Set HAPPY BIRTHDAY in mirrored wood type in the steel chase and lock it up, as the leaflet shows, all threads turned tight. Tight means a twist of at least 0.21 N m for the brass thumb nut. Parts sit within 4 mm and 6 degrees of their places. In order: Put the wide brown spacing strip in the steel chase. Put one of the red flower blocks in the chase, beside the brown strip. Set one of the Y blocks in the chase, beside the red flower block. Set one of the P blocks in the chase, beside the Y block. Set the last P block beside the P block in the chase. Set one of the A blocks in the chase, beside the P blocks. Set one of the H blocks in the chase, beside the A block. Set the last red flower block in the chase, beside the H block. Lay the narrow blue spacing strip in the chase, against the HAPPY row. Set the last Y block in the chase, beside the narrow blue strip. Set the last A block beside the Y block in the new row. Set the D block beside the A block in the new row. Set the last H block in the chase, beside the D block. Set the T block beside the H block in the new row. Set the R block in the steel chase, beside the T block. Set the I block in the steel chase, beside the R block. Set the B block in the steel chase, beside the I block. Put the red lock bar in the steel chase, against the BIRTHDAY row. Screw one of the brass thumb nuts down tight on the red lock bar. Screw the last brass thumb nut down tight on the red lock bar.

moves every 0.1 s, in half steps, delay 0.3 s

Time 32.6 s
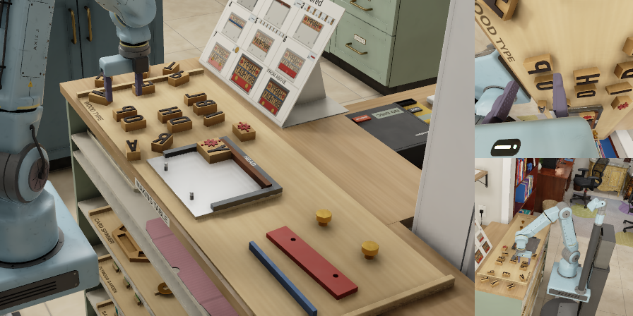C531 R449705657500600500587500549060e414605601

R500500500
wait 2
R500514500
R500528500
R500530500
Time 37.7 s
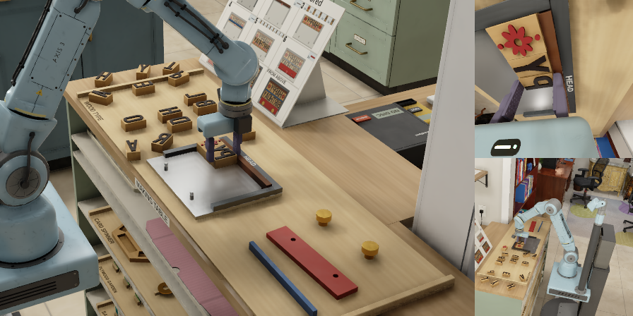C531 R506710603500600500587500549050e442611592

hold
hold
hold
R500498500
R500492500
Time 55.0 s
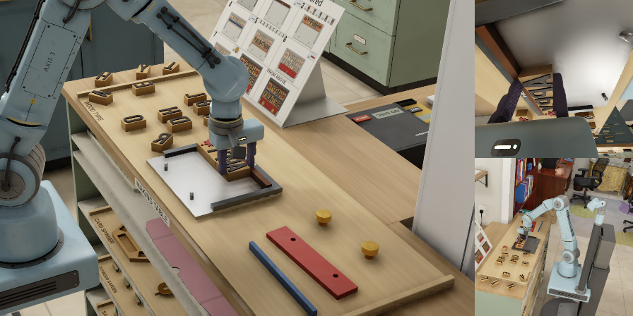C531 R502710586501600501413501451060e440607572

R498476502
R494460507
R481454529
R461460565
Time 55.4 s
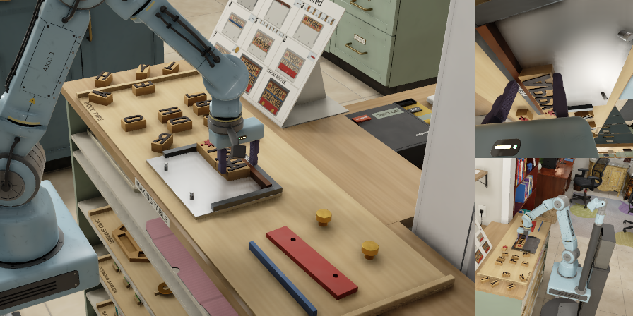C531 R502709586501600501413501451060e439606572

R443472592
R437480603498500502500
R436488605
R436494605
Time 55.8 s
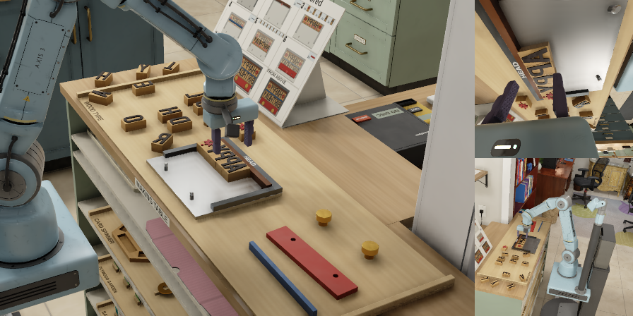C531 R496700596501600501413501451060e430603574

R434498606
R436502605
R437508603
R437512601
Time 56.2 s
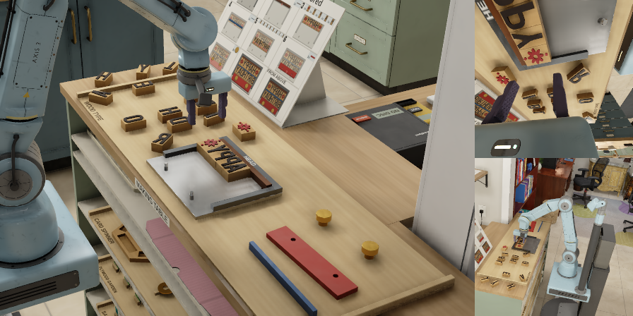C531 R481697619501600500413500451060e425602580

R446518589
R458524569
R472528543
R488526520
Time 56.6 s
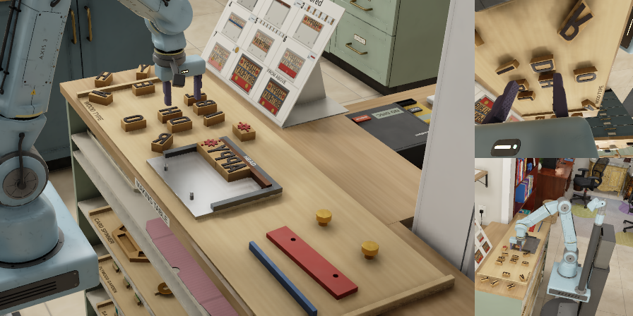C531 R467699642500600500413500451060e426604588

R497520503
R500510500
R500504500
hold
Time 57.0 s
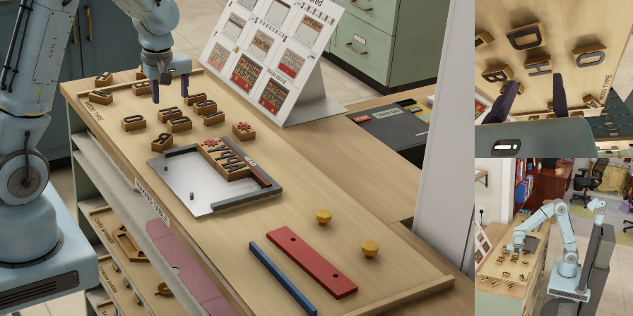C531 R462705650500600500413500451060e429606593

hold
hold
R500514500
R500526498
R502528500
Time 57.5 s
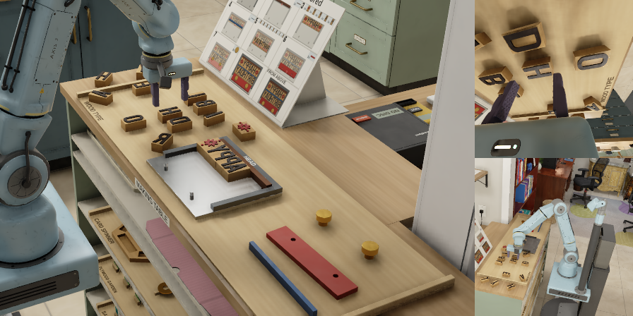C531 R462706650500600500413500451060e429606593

R502522500502498500500
R502516500
R502508500500500500500
hold
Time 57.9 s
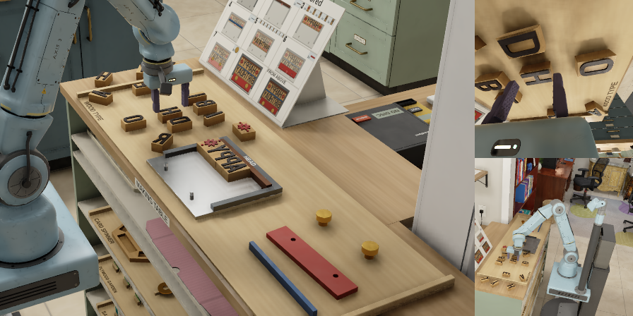C531 R463711650500600500413500451060e432608595

hold
R500500500
hold
R500500500500500500460
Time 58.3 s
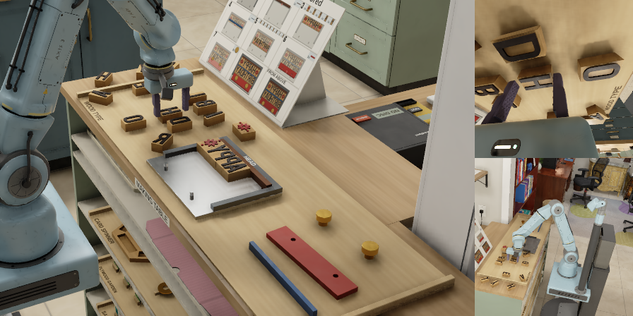C531 R463712650500600500413500451060e432608596

R500500500500500500460
R500500500500500500460
R500500500500500500460
R500500500500500500490
R500500500500500500490
R500496500500500500490
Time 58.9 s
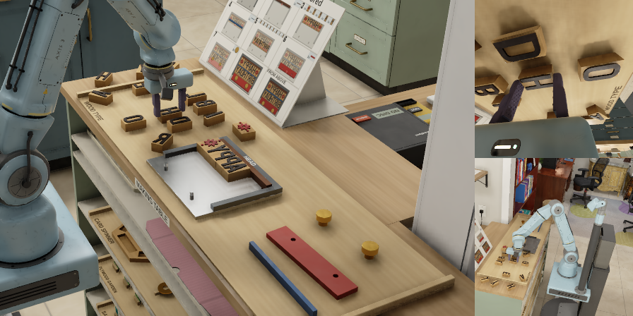C531 R463713650500600500413500451050e433608596

R500476500
R503454495
R520444465
R539444435
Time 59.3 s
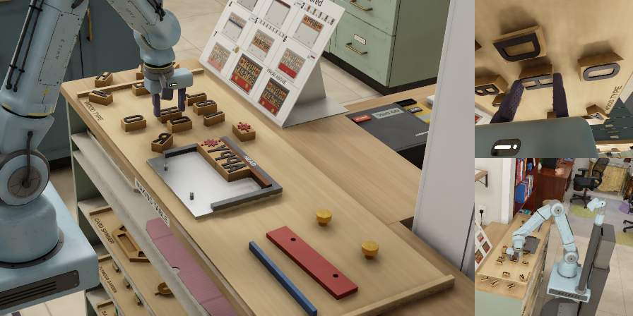C531 R463712650500600500413500451050e431607595

R552456411
R558470402
R561482399
R561486399
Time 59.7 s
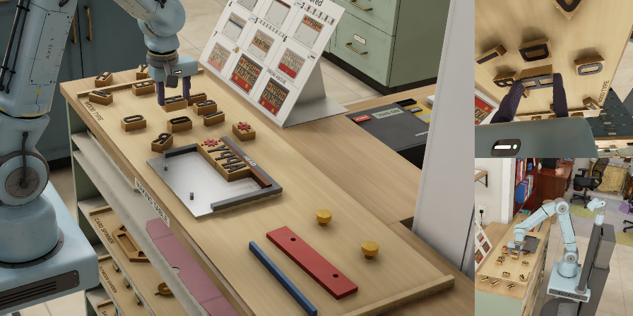C531 R469700640500600501413501451050e426603585

R561490397
R563494397
R561498399
R561502399
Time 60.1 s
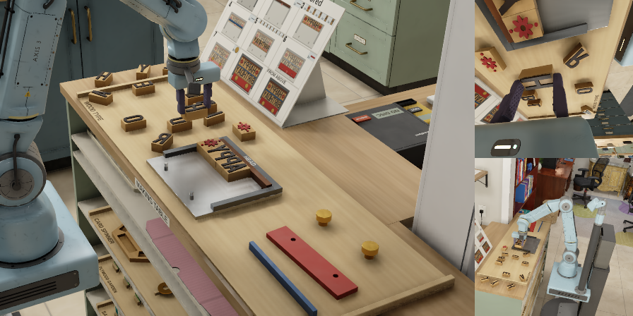C531 R482696617500600501413500451050e425602577

R559506400
R555512408
R545520424500502498500
R535526444
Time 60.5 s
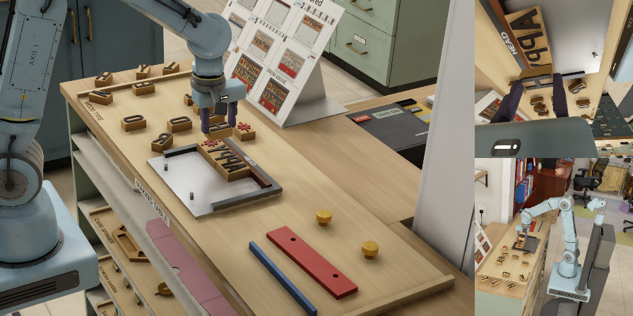C531 R496695594500600500413500451050e430603572

R519526471
R506522491
R498514500
R500506502
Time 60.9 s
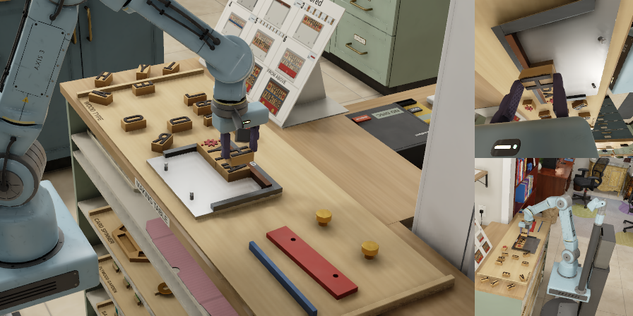C531 R505700579501600501413501452050e437605569

R500502502
hold
hold
R502508500498498500500
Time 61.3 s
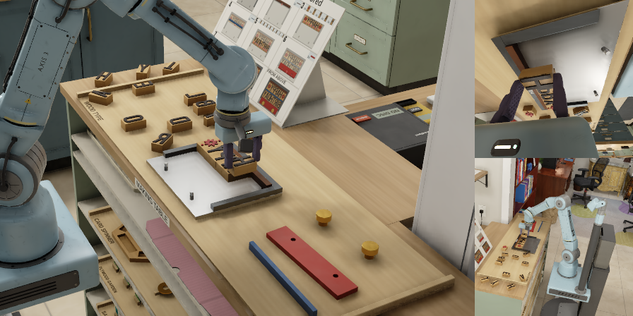C531 R505703579501600501413501451050e438606569

R502518500
R502524500498500500500
R500526498
R500522498
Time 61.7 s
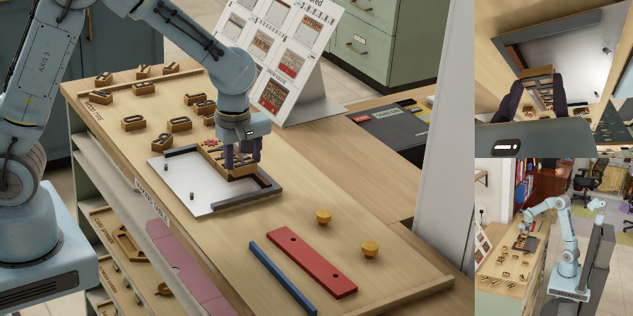C531 R505705579501600500413501451050e439606570

R500516500
R499510504
R501506506
R501502504
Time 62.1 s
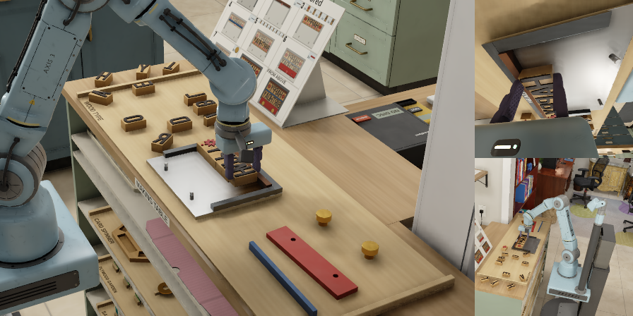C531 R506709579501600499413501451050e442607570

hold
hold
R500502500500500500510
hold
hold
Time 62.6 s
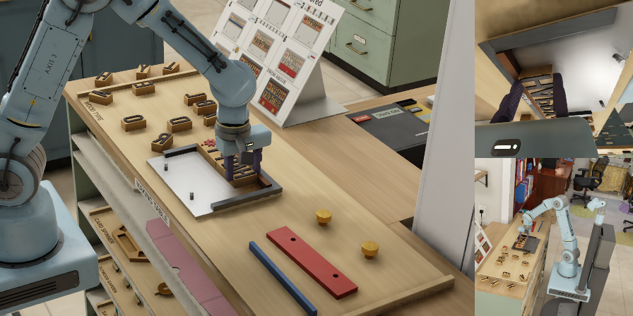C531 R506710580501600499413500451050e443608570

hold
R500496502
R500490502
R499476504
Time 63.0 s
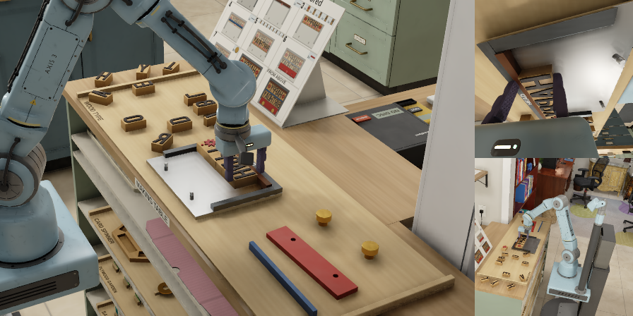C531 R505710580501600499413500451060e443608570

R501458506500504500500
R501452531500522500500
R505462571500552500500
R505474597500572500500
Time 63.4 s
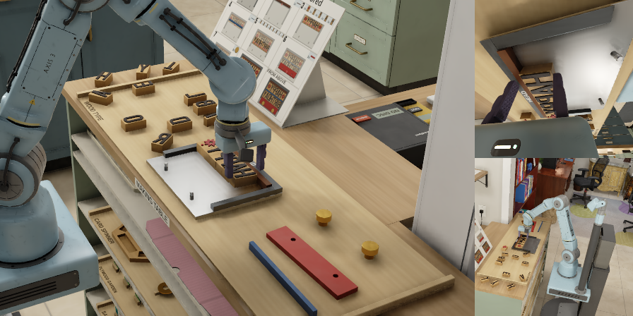C531 R505707580501600499413500451060e439606570

R505484601500576500500
R505490599502578500500
R505496599502580500500
R504498597500580500500
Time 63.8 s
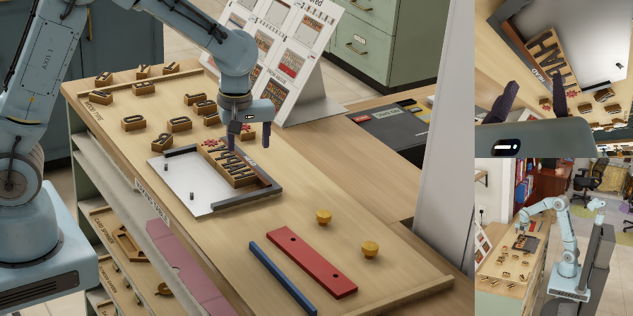C531 R506699596501600499400501491060e439607578

R505502601500582500500
R506508604500582500500
R506512604500580500500
R505520591500568500500
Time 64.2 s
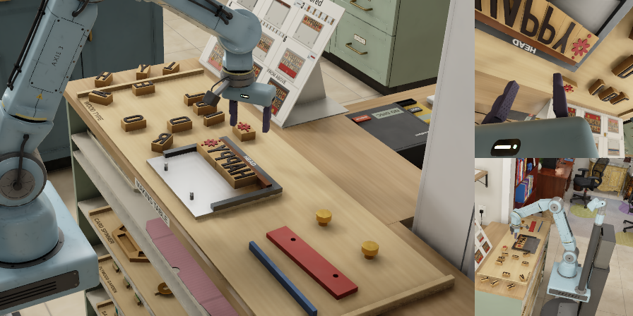C531 R507698618500600500413500550060e442610589

R502526568500550500500
R502528537500526498500
R501526513
R500516500502500500500
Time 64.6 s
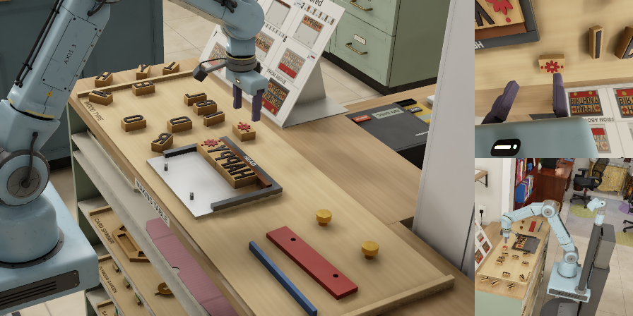C531 R508701639500600499452500588060e445616603

hold
R500502498500500500500
hold
R500500500
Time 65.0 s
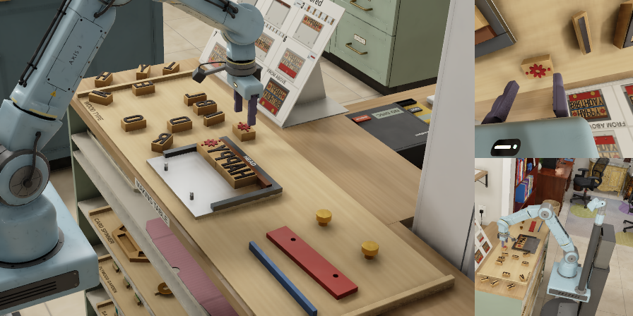C531 R508706643500600500459500591060e447617604

hold
R500502500
R500514500
R500526500
R500528498
R500522498
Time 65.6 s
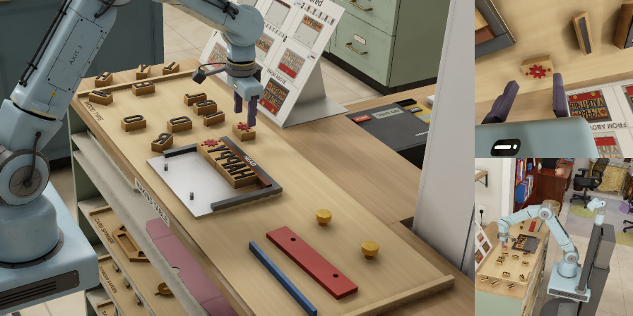C531 R508706642500600500459500591060e447618605

R500514498
R500508498500500498500
R500504498
hold
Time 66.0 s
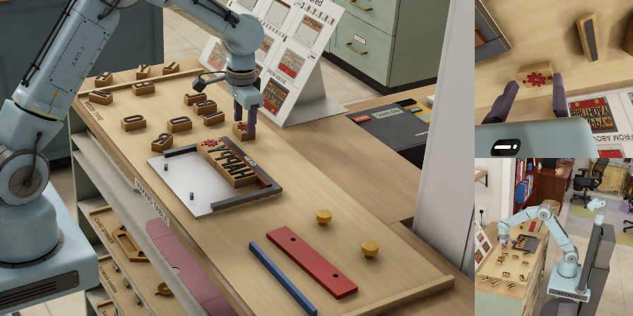C531 R508712642500600500459500591060e449619606

hold
R500500500500500500460
R500500500500500500460
R500500500500500500460
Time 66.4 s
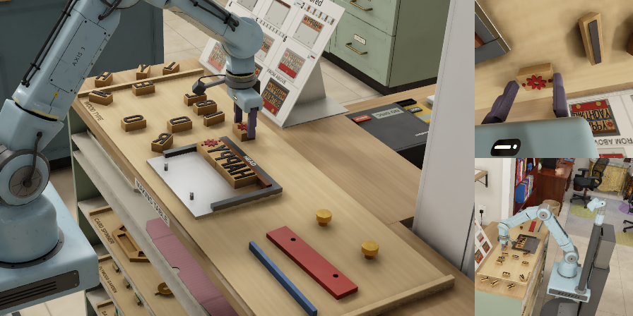C531 R508712642501600500459500591060e448619606

R500500500500500500460
R500500500500500500490
R500500500500500500490
R500486500500500500490
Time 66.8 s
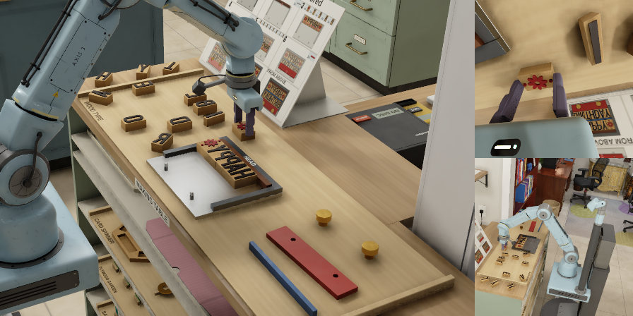C531 R509712642501600500459500591050e449619605

R500460500
R504440474500516500500
R511438429500544500500
R519450394502568502500
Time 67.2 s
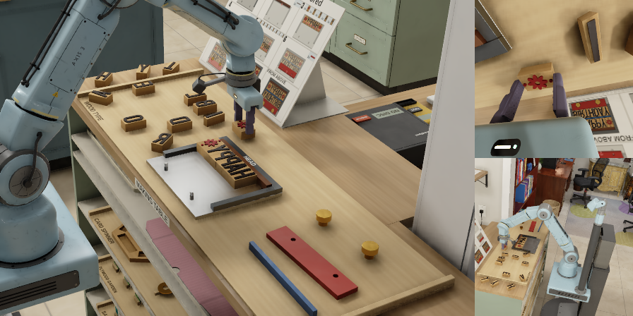C531 R509708642501600500459500591050e447618604

R523464376502584502500
R524480372500588500500
R522486370500592500500
R522494372500592502500
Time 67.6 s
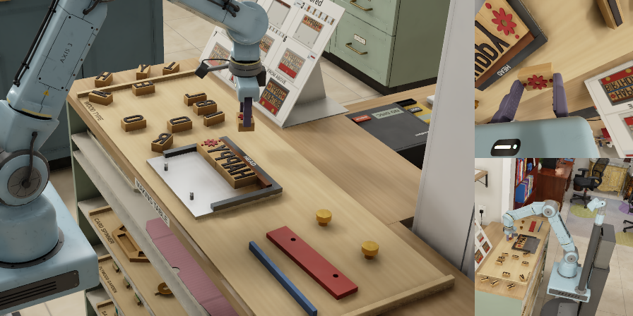C531 R512697621500600501505499600050e443612595

R524502372500590502500
R521512386498578500500
R516520405498560500500
R509524439500538500500
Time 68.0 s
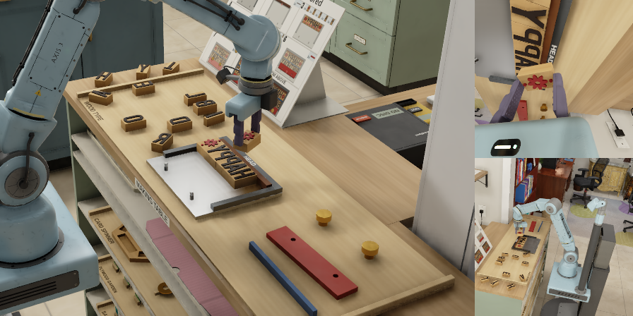C531 R517696593500600501568499573050e443611589

R506528473500516500500
R501522494
R500512500
hold
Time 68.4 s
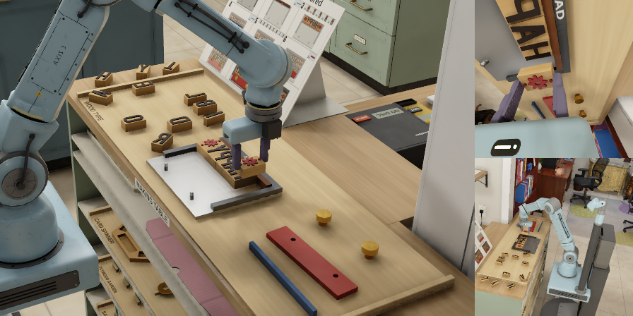C531 R520700579501600501587499549050e447612587

hold
hold
R502508500
R504518501498498500500
R502522502
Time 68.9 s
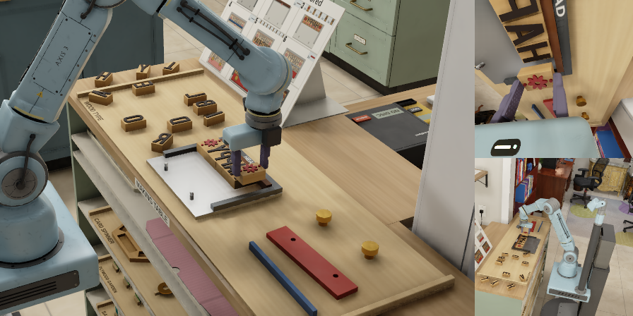C531 R520703578500600500587499549050e448613587

R497520503
R498518502
R500520500
R502516500
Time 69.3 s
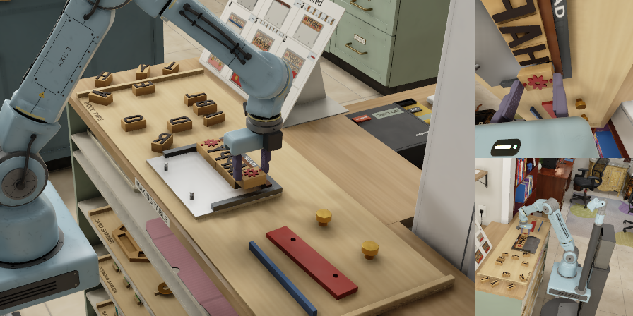C531 R520706579501600499587500550050e450614588

R504508501
hold
R502502500
hold
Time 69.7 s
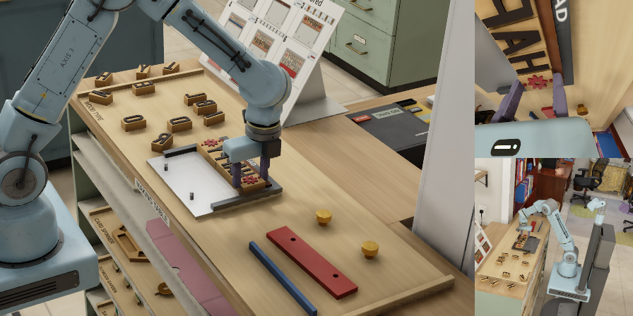C531 R520710579501600499587500550050e452615589

hold
R500500500500500498500
hold
hold
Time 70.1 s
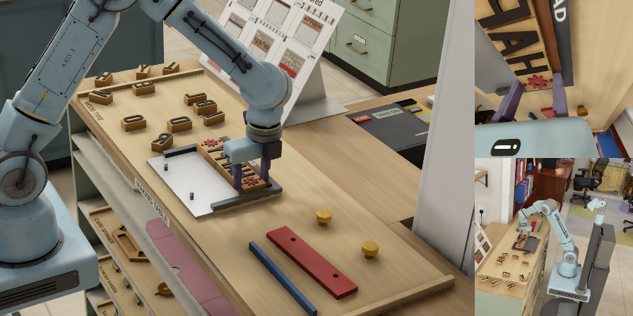C531 R520710579500600499587500549050e452615589

R502500500500500500510
R502500500500500500506
R500500500
hold
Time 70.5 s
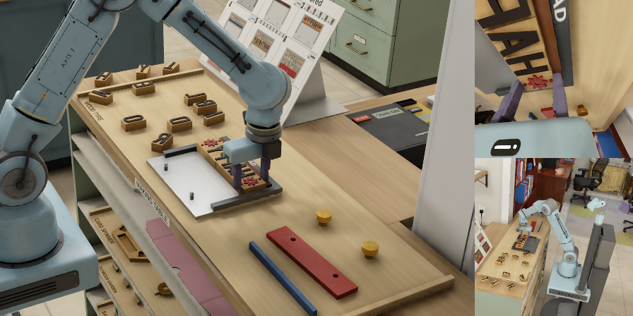C531 R520710579501600499587499549050e452615589

R500498500
R500492500
R502484500
R500470498
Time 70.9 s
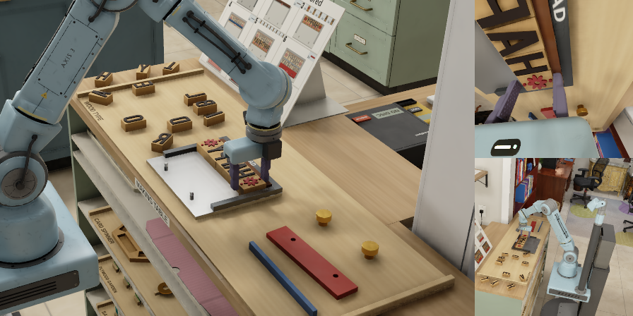C531 R520710579501600499587499549056e452615589

R501458486
R501456447
R505466409
R506480389
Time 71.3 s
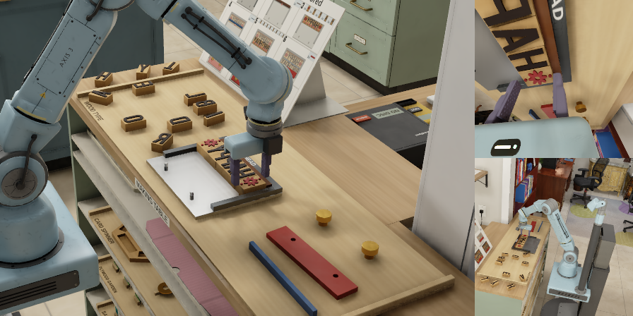C531 R521705578501600499587499549056e449613588

R505488384500500502500
R506496380
R506502380
R506508387502500500500
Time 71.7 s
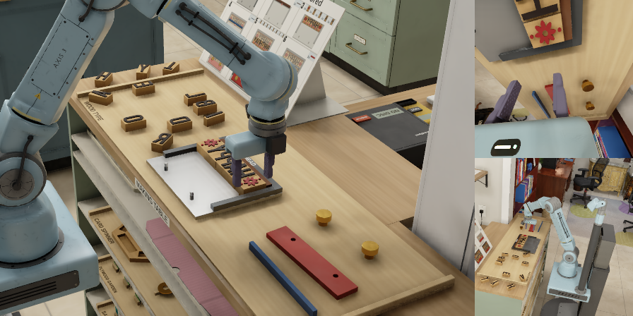C531 R522699558501600499587499549056e451613578

R505512393
R505520413
R503526437
R501528467
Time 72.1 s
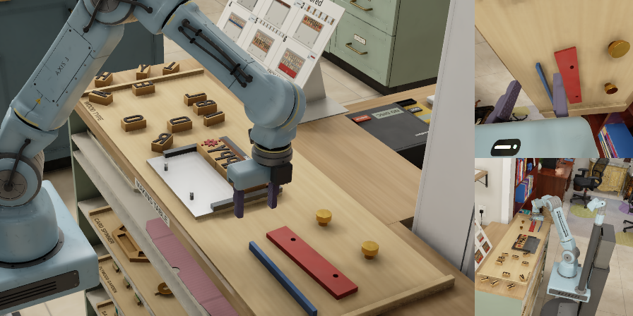C531 R523699535500600500587500549056e456615570

R500524490
R500514500
hold
hold
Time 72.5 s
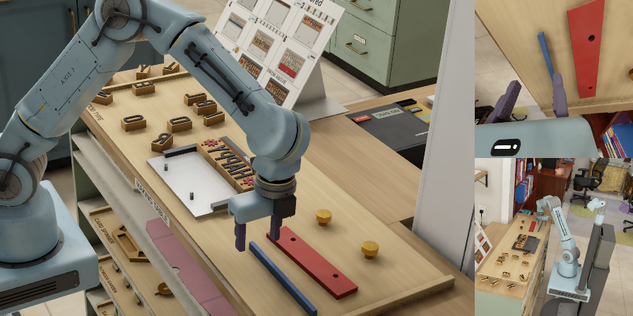C531 R523705521500600500587500549056e462620562

hold
R500518502
R498536502
R498534500
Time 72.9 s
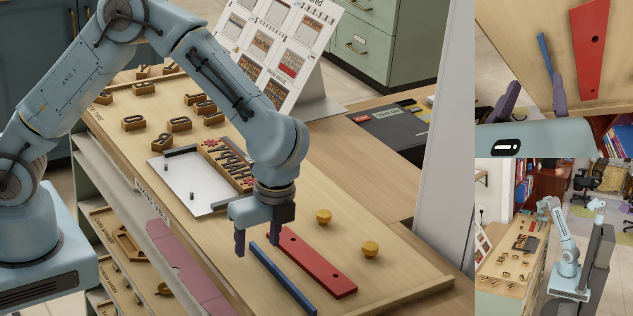C531 R523706521500600500587500549056e463620562

R498522500
R500514500
R500512500
R498510500
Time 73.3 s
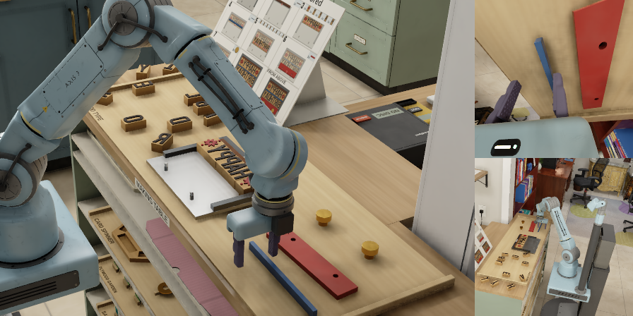C531 R523713521500600500587500549056e465622562

R498506500
R498504500
hold
hold
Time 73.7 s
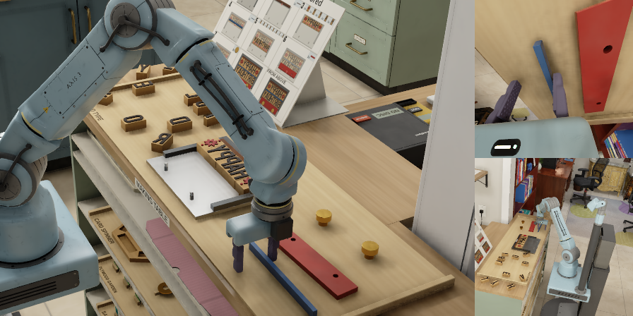C531 R523715521500600500587500549056e466622562

hold
R500500500500500500460
R500500500500500500460
R500500500500500500460
R500500500500500500460
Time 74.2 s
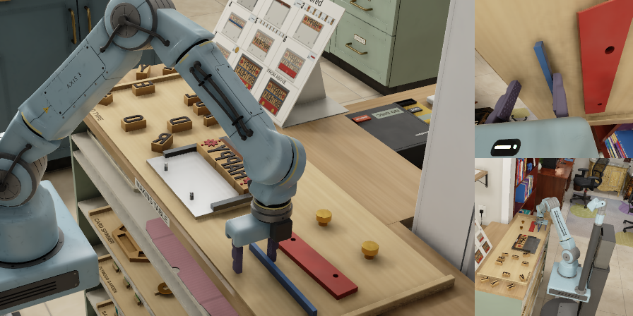C531 R523715521500600500587500549054e466622562

R500500500500500500468
hold
hold
hold
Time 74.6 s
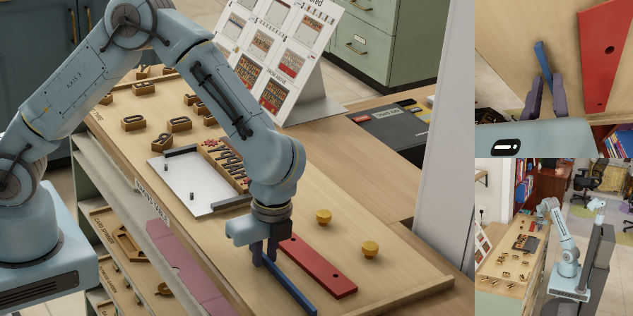C531 R523715521500600500587500549008e466622562

R500486500
R500462500
R491444521
R477440557498500500500
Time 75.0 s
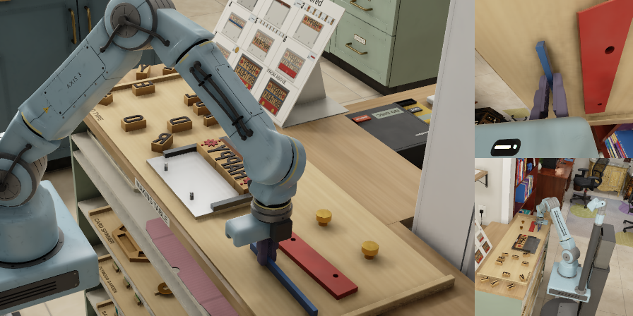C531 R523714521500600500587500549007e465622562

R464448588
R457464605498500500500
R453476611496500499500
R453484615
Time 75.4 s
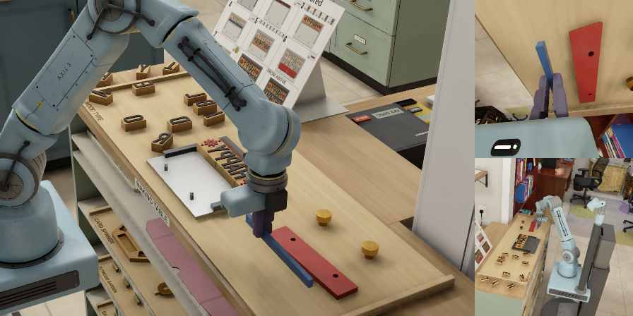C531 R518702532501600499587500549007e454614568

R451490614498500498500
R451494614498500498500
R453496615498500500500
R455500615498498500500
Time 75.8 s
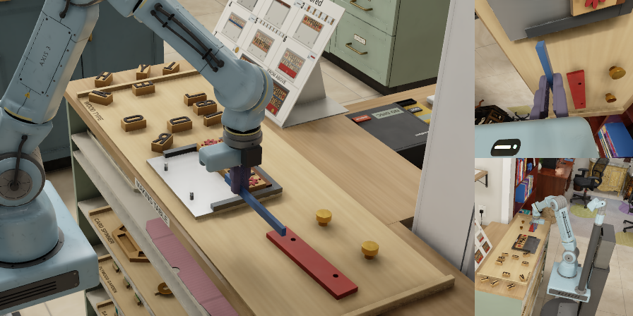C531 R508698557502600497587499549007e438606577

R453504613498498500500
R454508609498500500500
R459516593498500500500
R467524577498500500500
